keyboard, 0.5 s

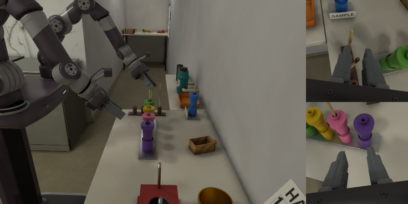R -115 340 704, 66 71 25, 36 0 -93, 34. L 5 358 1049, 65 71 -25, -35 0 -94, 22. Base. Camera 519, 1 39 92, 100 -2 0

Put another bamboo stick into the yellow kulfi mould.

L> x22
